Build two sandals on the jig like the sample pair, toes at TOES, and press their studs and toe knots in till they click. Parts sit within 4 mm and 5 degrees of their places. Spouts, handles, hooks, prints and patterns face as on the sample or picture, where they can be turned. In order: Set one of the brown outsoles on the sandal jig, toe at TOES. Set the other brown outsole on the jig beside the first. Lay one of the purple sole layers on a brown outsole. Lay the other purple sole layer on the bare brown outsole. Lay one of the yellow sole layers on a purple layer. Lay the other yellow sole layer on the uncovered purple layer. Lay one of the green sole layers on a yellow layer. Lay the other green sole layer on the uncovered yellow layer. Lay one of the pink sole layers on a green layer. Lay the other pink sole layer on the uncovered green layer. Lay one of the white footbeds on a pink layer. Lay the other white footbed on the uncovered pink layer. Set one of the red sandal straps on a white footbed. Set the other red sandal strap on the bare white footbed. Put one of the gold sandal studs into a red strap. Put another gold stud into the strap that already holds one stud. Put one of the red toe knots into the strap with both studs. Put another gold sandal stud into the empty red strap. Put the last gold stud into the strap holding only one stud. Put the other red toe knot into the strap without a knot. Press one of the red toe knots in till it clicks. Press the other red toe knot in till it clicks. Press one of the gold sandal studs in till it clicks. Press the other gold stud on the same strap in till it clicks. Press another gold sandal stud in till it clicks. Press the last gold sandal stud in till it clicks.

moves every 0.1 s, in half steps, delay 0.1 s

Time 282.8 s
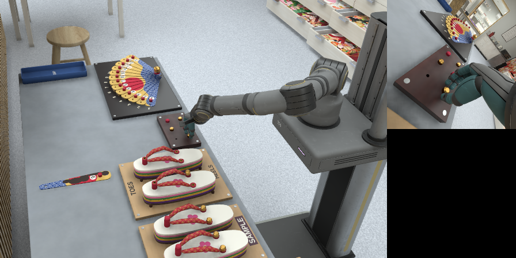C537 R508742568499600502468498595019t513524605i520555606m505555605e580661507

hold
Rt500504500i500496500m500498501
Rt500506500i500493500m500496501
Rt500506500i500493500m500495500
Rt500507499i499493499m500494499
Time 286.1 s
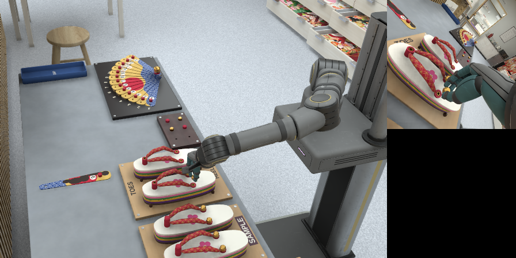C537 R512726496499600502468498595009t512528605i520549606m505550605e595666499

hold
R498500502
R498508500
R496514499
R495518497
R496516499
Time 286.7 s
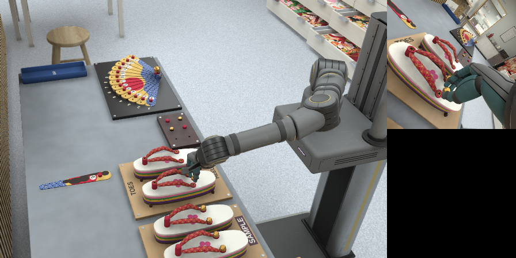C537 R511727496499600502468498595009t512528605i520549606m505551605e595667499

R498514500e500514500
R500512502
hold
hold
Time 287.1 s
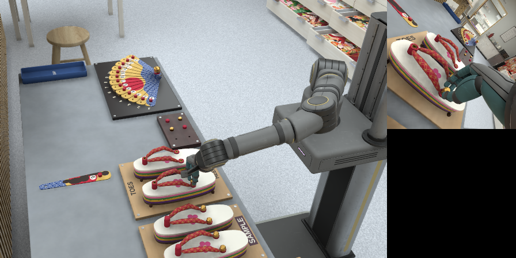C537 R511729496499600502468498595009t512528605i520549606m505551605e594668499

hold
Rt500508498i500496499m500497499
R498502500t501513496i499493498m500494498
R498506500502500500500t502520492i498490496m499491495
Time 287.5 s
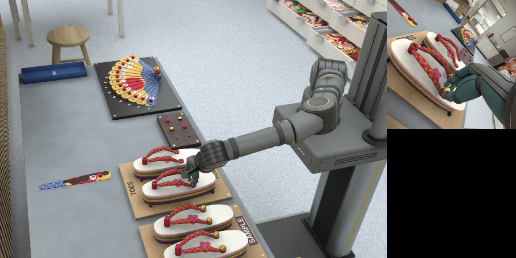C537 R511730496499600502468498595009t512528605i521549606m505551605e594668499

R498510500m499490495
R500512500504500501500t503520492i498490496
R500514500504500501500
hold
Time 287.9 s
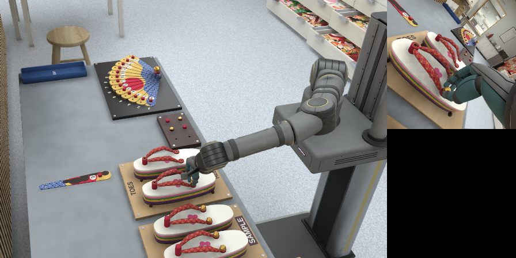C537 R511730495499600503468497595006t511530604i521547605m504550605e594670499

hold
R498508502
hold
hold
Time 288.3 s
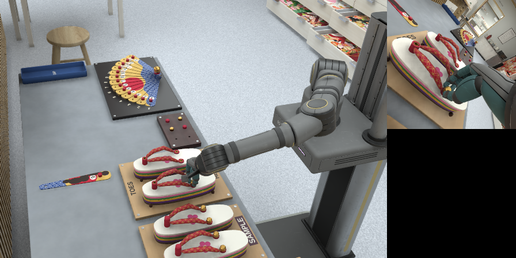C537 R511731495498600504468495595006t512530604i521547605m504550605e594670499

R498504502
R498502502
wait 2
Rt503514495i498493498m500492497
Rt501505499i499498499m500497499
Rt500499500i500501500m500501500
Rt500499500i500501500
Rt500499500i500502500m500502500
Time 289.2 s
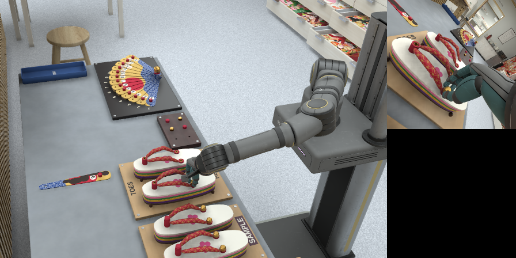C537 R511731495499600504468495595009t512528605i521549605m504551605e594670499

Rt500498500i500502500m500502500
Rt500496500i500506500m500505500
R500498502t501496500i499505500m501505500
Rm501503500
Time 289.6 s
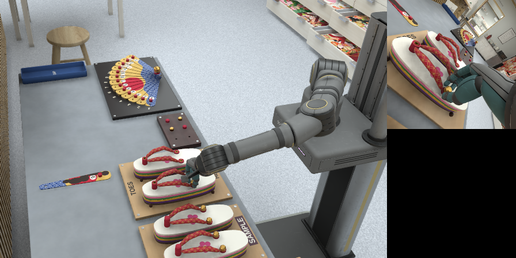C537 R511732495499600504468495595016t511525605i521553605m504555605e594670499

Rm501499500
R498496502
R498484502
R499468504
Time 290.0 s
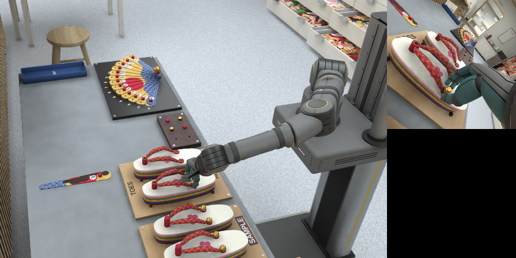C537 R511731495499600504468495595019t512524605i520555606m505555605e594670499

R499446516500502500500
R496432537500506500500
R492438574500512500500
R489454607500518498500e505468503
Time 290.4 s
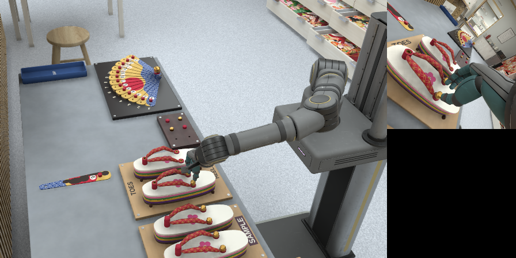C537 R511722499499600504470496595019t512524605i520555606m505555605e595665499

R486474634500524498500e491480506
R486486646498526498500
R485496653498526500500
R485498655498526500500
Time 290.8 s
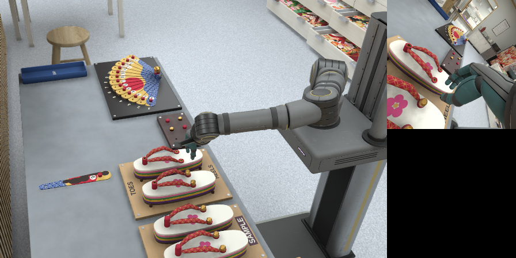C537 R509719520500600503483497598019t512524605i520555606m505555605e594661500

R485500655500526500500
R485500655500526500500e447494525
R485500655500526500500e446502527
R487500654500528500500
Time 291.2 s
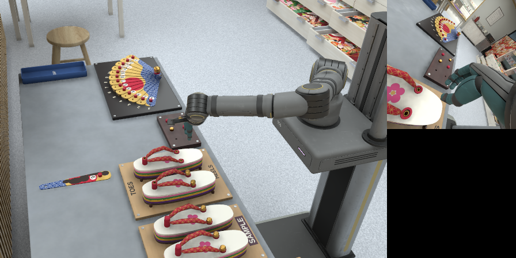C537 R507719544500600503496497600019t512524605i520555606m505555605e586660503

R487500654500528500500
R487502652500526500500
R486516646498524500500
R488536636498522500500
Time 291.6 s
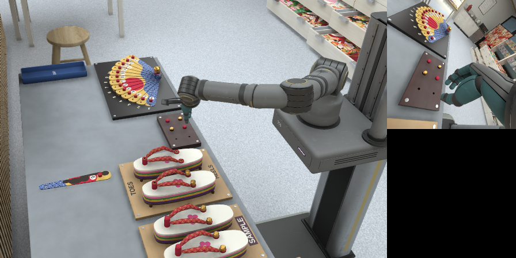C537 R505720567501600502511498599019t512524605i520555606m505555605e576660510

R491566605500518500500
R494586572500512500500
R496586537e473550521
R499572516
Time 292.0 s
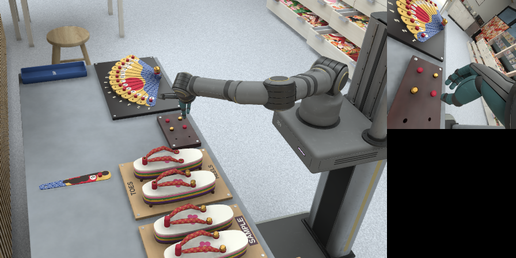C537 R504731581501600502519498598019t512524605i520555606m505555605e567665517

R499546506500502502500
hold
hold
hold
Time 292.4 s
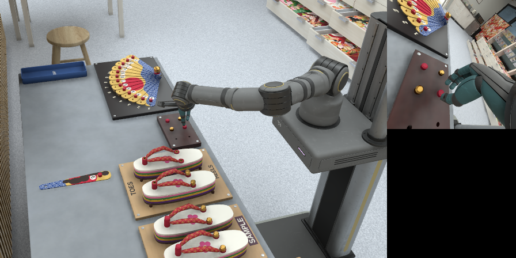C537 R503736582501600502520498598019t512524605i520555606m505555605e567669518

hold
R502512500
R502524500
R502532500
R500530500
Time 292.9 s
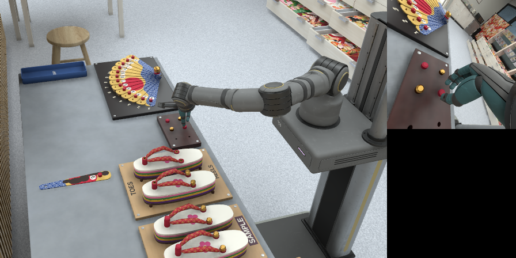C537 R504739581501600502520498598019t512524605i520555606m505555605e567670518

hold
R500510500
hold
hold
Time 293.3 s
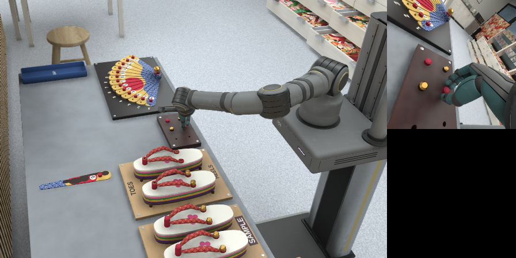C537 R504742581501600502520498598019t512524605i520555606m505555605e566671518

hold
Rt500506500i500494500m500496500
hold
Rt500506500i499494500m500495500
Rt500502500m500495500
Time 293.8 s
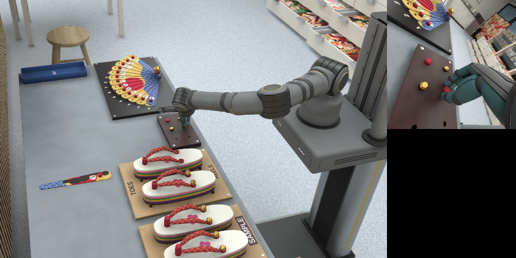C537 R504742581501600502520498598011t512527605i521551606m505552605e566671518

Rt500500499i499499499m500497500
Rt501506498i499496498m500499499
R500494502t501508498m500500499
R500484502i500497499
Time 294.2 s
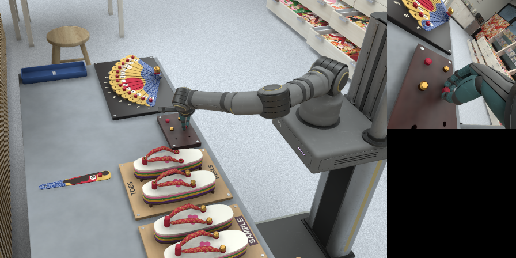C537 R504742581501600502520498598010t512527605i520549605m505550605e566671518

R500464502t501506499
R500446500m500498499
R499424496
R500404490
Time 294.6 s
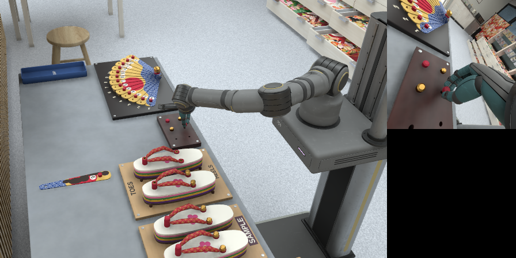C537 R504736581500600502520498598010t512528605i521550605m506551605e567667517

R505398469
R512406439e541460467
R519430408e552474457
R523458383e559488452
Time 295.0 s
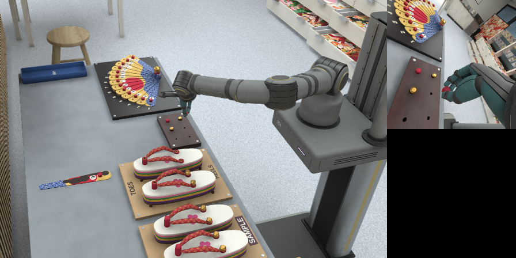C537 R505722576500600502520498598010t512528605i521550605m506551605e572661513

R527480368e563498451
R528492362
R527498360
R527500360
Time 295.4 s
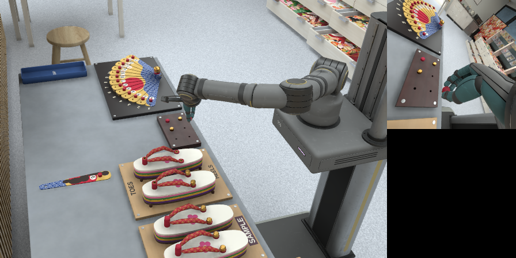C537 R508718556500600502520498598010t512528605i521550605m506551605e582660506

R527500360
R527500360
R527500360
R529500359e528512485
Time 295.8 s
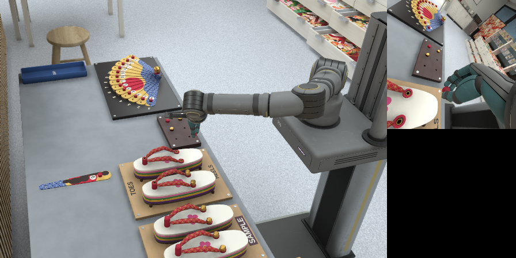C537 R512718537500600502520498598010t512528605i521550605m506551605e587661503

R528500366e520518488
R526502374e509520492
R521506395e502514498
R515512420
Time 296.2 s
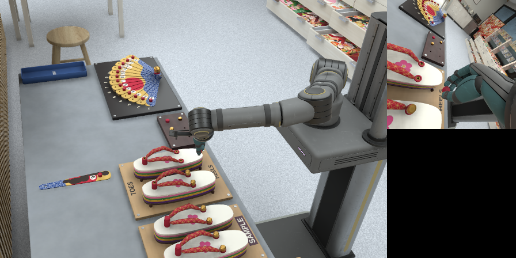C537 R517718513500600502520498598010t512528605i521550605m506551605e590663501

R510512450
hold
R503504491
hold
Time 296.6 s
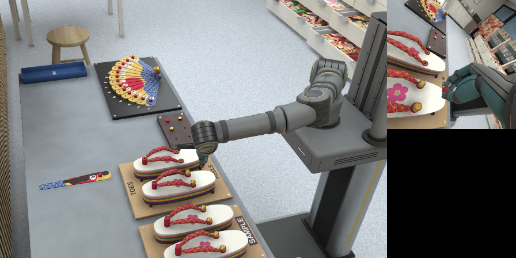C537 R518720505500600502520498598010t512528605i521550605m506551605e590664501

hold
hold
B501500500
B509500500
B523500500
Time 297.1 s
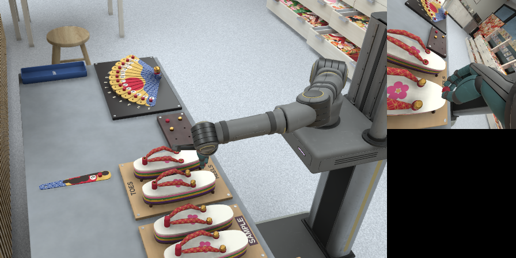C537 R518720504500600502520498598010t512528605i521550605m506551605e590664501

B539500500
B551500500
B557501500
B558501500
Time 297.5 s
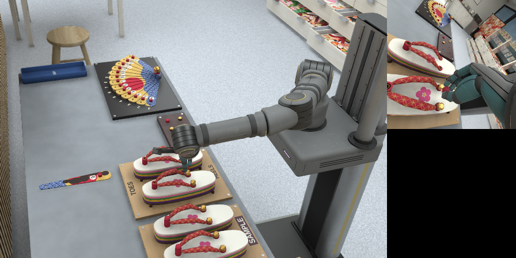C537 R503720499500600502520498598010t512528605i521550605m506551605e577664497

B552500499
B542500499
B527500500
hold
